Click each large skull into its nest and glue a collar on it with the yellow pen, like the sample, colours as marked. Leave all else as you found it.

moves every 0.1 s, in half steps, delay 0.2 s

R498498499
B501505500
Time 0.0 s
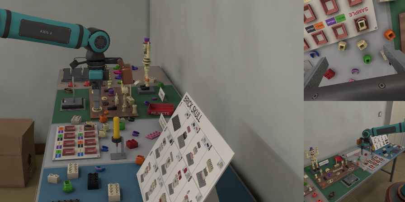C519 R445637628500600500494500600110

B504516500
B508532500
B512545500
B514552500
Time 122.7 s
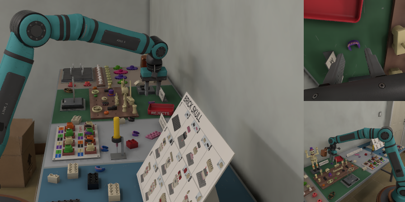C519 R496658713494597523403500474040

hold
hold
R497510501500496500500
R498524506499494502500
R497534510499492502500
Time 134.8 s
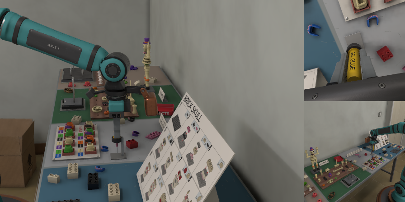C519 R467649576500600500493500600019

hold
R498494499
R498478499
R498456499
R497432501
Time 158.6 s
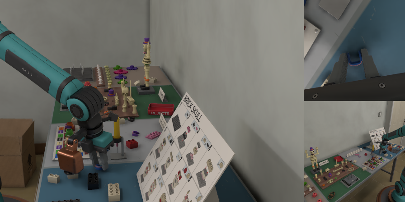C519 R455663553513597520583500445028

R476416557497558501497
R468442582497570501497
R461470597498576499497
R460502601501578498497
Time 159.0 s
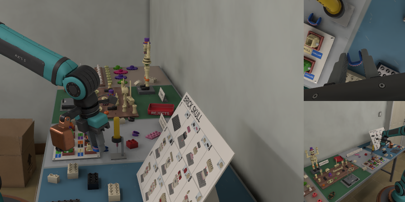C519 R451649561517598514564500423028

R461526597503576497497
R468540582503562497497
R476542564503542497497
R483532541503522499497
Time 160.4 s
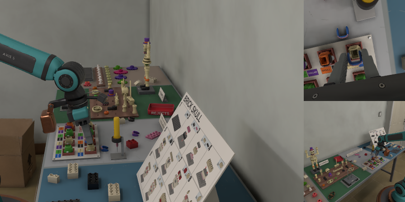C519 R443657583523597503515500401028

R500528500
R498524499
R500520500
hold
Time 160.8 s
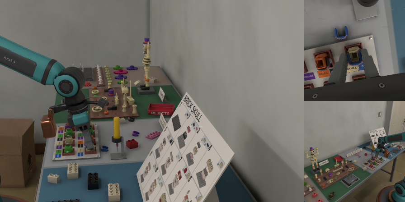C519 R443662583524597503514500401028

hold
R497502501
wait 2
R498502499500500500510
R498502499500500500509
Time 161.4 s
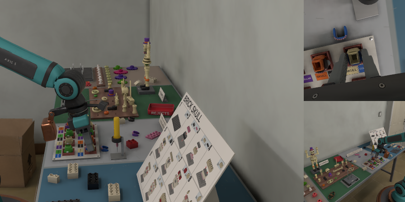C519 R443663583524597503514500401028

hold
hold
R498490499
R498472499
R503444511499496502500
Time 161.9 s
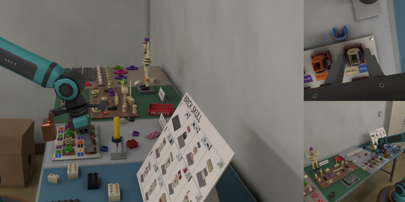C519 R443663583524597503514500401037

R511418531497490501500
R526410563494478505500
R538418594489460507500
R547440617489446509500
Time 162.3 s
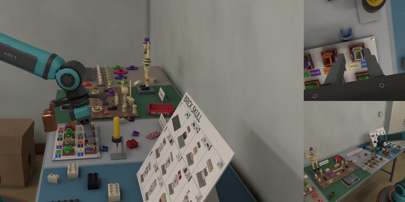C519 R445652587523597503520499402037

R554460630488440511500
R556478637488436511500
R559490640490436512500
R558502642492436512500
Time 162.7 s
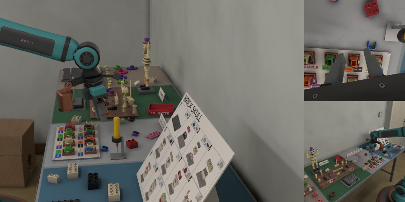C519 R454643608515599502551493414037

R556512641494436513500
R555524639494434513500
R556534637496434511500
R553546632496438511500
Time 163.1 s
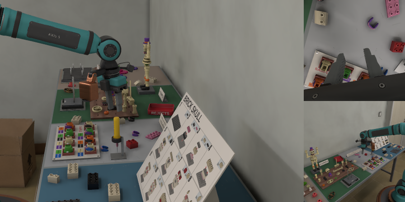C519 R464645632507600500580494440037

R548556622499446510500
R540556600500460508500
R531548575501476504500
R519532546
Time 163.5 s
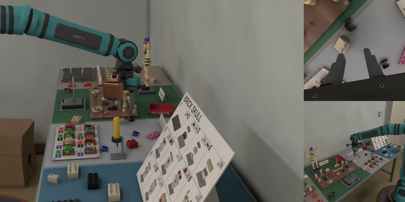C519 R472654654501600499595499469037

R507516523
R502504507
hold
hold
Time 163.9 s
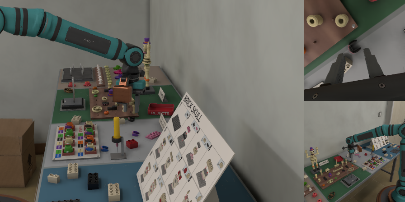C519 R475658660500600499596500474037

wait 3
R497496497
R497496495
hold
R499498497
hold
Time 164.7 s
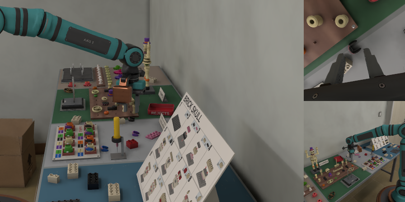C519 R475658660500600500596500474037

hold
R501510498
R501524498
R501536498
R498538499
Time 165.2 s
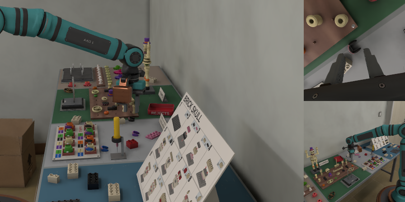C519 R475659660500600500596500474037

R498534499
R498528499
R499518497
hold
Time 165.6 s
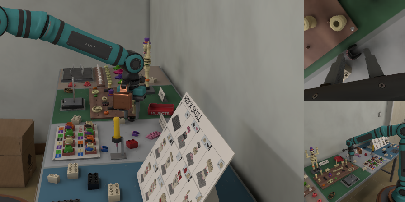C519 R475666660500600500596500474037

hold
hold
R498496499500500500497
hold
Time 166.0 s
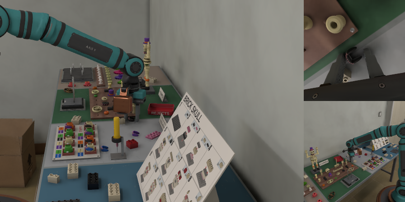C519 R475668660500600500596500474037

R498498499500500500497
R499498497
R499498497502500501497
hold
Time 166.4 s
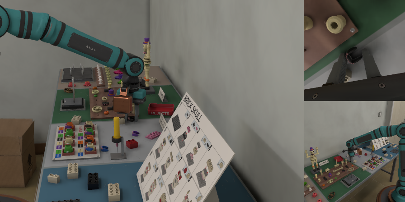C519 R475668660500600500596500474031

R499496497501500498497
hold
R498494499500500500497
R498480499500500500497
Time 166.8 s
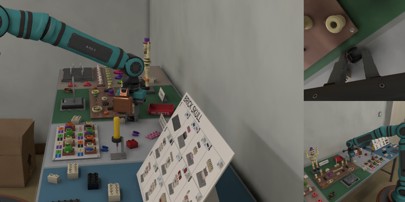C519 R475668660500600500596500474029

R502464494500500500497
R513454473500500500497
R525460453500498500497
R527488448500498500497
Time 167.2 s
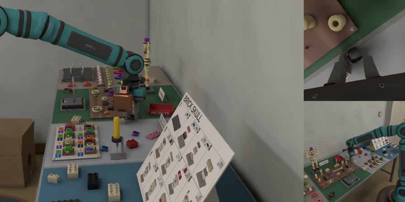C519 R476663659500600500597500474029

R521514460500498500497
R512528476500498500497
R505526489500500500497
R499522496500500500497
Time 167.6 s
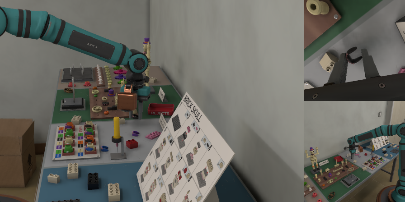C519 R480664651500600500597500475029

R499520497500500500497
R498514499501500498497
R498506499501500498497
R498500499500500500497
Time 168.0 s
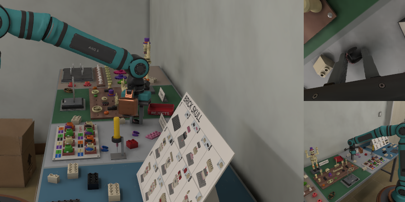C519 R480668651500600500597500475029

R498498499500500500497
R499498497500500500497
R499498497500500500512
hold
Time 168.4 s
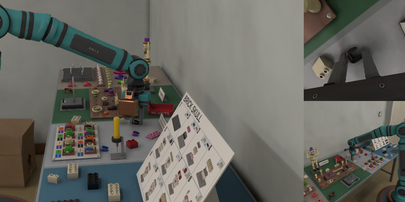C519 R480668651500600500597500475029

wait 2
R498496499
R498482499500498500500
R498466499500494500500
R498464499500472500500
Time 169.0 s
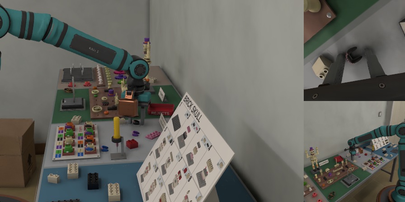C519 R480668651500600500597500475040

R498474499500450500500
R499484497500430500500
R501488498501422498500
R499488497501418498500
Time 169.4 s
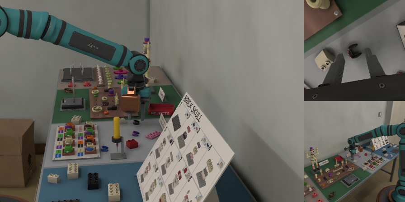C519 R480663651500600500600500494040

R498488499501416498500
R498488499500416500500
R498490499500416500500
R498490499500416500500
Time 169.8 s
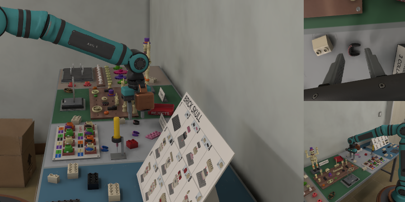C519 R480661651500600500591500542040

R498490499500416500500
R499488497500416500500
R499490497500416500500
R499490497500420500500
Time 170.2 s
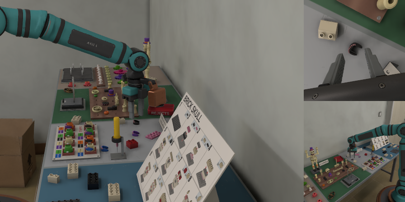C519 R480660651500600500559500581040

R498490499502424501500
R499492502502438501500
R501492503500454500500
R501496503501474498500
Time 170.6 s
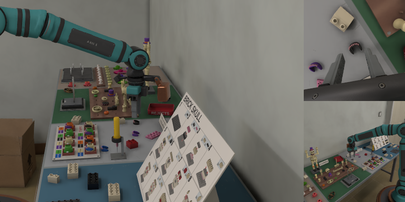C519 R480659651500600500515500599040

R500496500
hold
hold
hold
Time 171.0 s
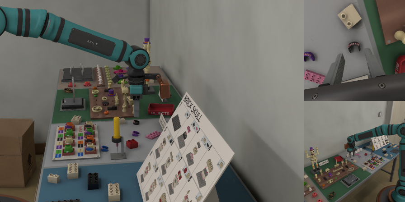C519 R481658652500600500499500600040

R498510499
R498524499499500502500
R498536499
R498538499
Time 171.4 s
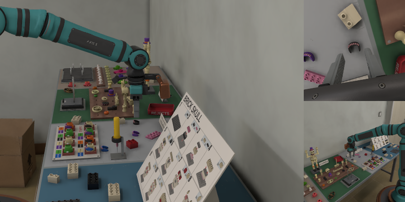C519 R481660652500600500499500600040

R499534497
R499528497
R499518497
hold
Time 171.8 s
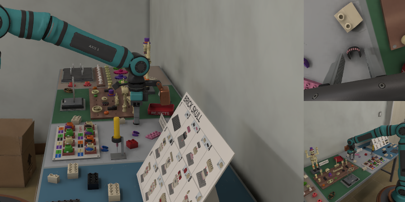C519 R481666652499600500499500600040

hold
hold
R498498499500500500497
R498498499500500500497
R498498499500500500497
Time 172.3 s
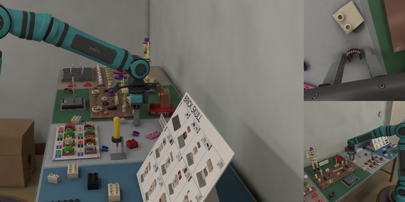C519 R481668652499600500499500600039

R498496499500500500497
R499496497500500500497
R499496497501500498497
R499498497501500498497
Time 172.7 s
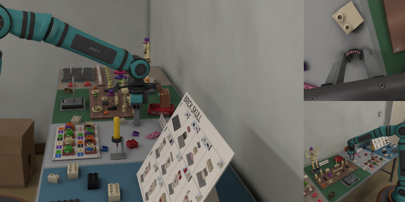C519 R481668652499600500499500600033

R498498499500500500497
R498498499500500500497
R498498499500500500497
hold
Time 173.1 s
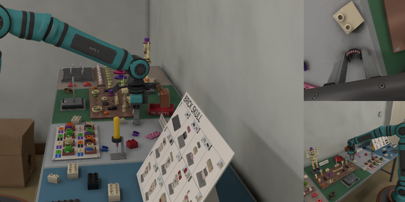C519 R481668652500600500499500600029

R498498499500500500497
R498494499500500500497
R498476499502500501497
R497454497502500501497
R481422494500498500497
R459402491500498500497
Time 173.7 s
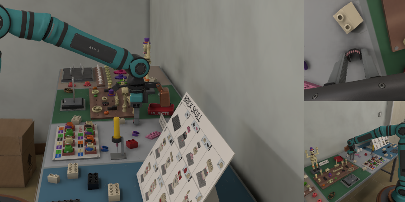C519 R480665652500600500499500600028

R419406489500496500497
R383430484500494500497
R357462476500492500497
R345484466500492500497
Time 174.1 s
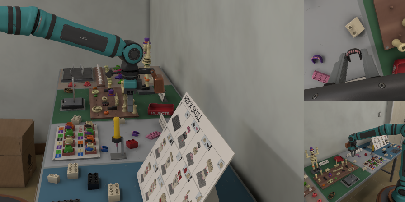C519 R469650650500600500497500600028

R347496446500492500497
R358500426500492500497
R376502400500492500497
R394510383499492502497
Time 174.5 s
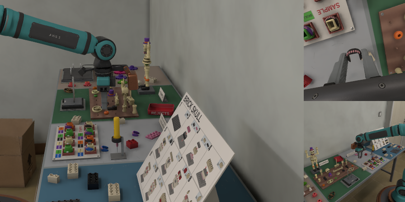C519 R443648642500600500492500600028

R405526380499492502500
R412540393499494502500
R426542416500496500500
R445536441
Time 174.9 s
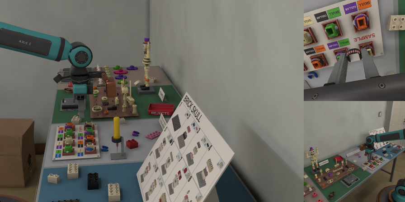C519 R426652622500600501487499599028

R468522467498498499500
R485510487498498499497
R495500496498500499497
R498498499500500500497
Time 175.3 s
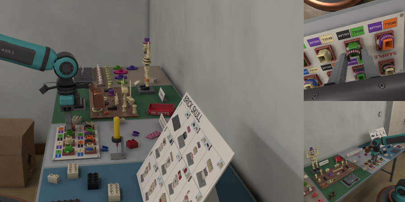C519 R419657614500600500486500599028

R498498499500500500497
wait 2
R498498499500500500497
R498500499500500500497
R497508501500500500497
R497518503500500500497
R497524501500500500497
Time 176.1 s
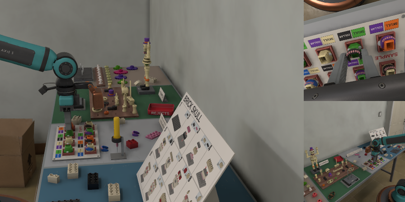C519 R419657614500600500486500599028

R497526501500500500497
R498524499500500500497
R500520500500500500497
R500512500500500500497
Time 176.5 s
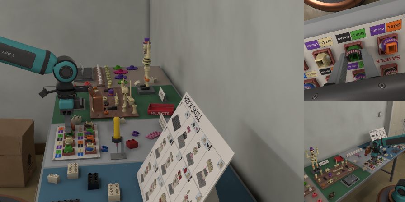C519 R419662615500600500486500599028

R500504500500500500497
hold
hold
R498500499500500500512
hold
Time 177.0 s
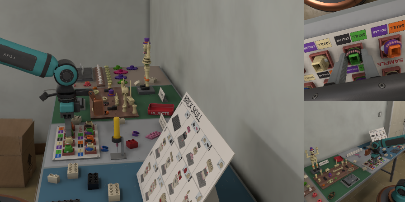C519 R419664614499600500486500599028

hold
hold
R498486499
R500466500
R516440495501502498500
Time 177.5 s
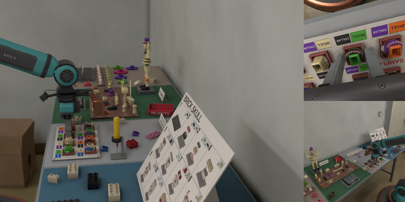C519 R419664614499600500486500599040

R542418486500506500500
R580422473500510500500
R617448461500516500500
R642478461500520500500
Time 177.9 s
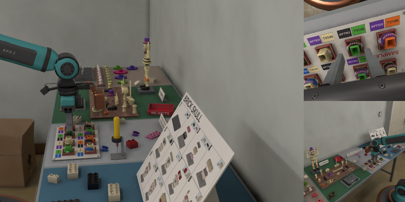C519 R423654613500600500488500599040

R657494474498522499500
R656500503498522499500
R649502538498522499500
R640514563500520500500
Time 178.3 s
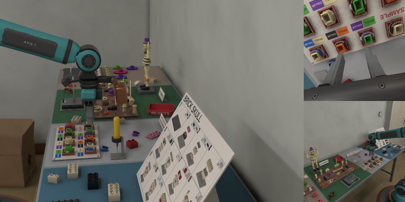C519 R448649608499600500499500600040

R628532572501518498500
R609544561501514498500
R582544545501510498500
R552532527
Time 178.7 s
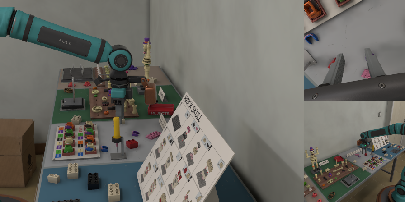C519 R472652618499600500511500599040

R526516512
hold
hold
hold
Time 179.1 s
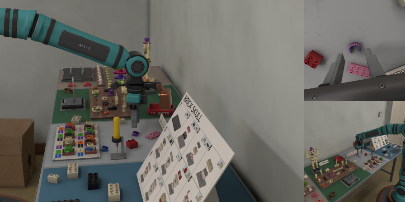C519 R481658623499600500514500599040

hold
hold
R497498501
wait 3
R499512497
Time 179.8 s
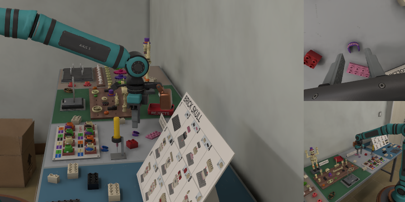C519 R481658623500600500514500599040

R499524497498502499500
R499536497
R499536497
R498534499
